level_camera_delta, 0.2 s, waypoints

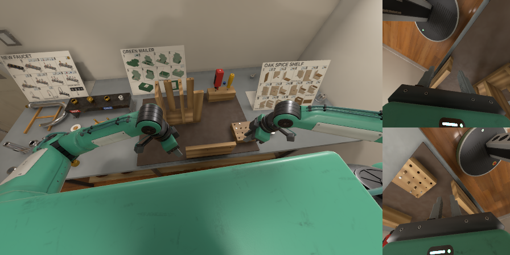R 264 539 279, -24 96 10, -38 0 -93, 20. L -66 511 212, 27 96 -4, -47 17 87, 60. Base. Head -9 58. Camera 707, 0 85 52, 100 0 0

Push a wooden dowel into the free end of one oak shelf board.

R518507510519466492500 L489501498510538502501 B500500500
